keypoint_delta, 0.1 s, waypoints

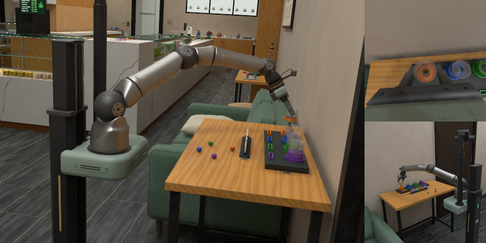R 499 351 1660, 56 82 -11, -19 0 -98, 55. Base. Camera 488, 1 25 97, 100 -6 0

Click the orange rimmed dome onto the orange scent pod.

R500521500499500490502500510 B500500500
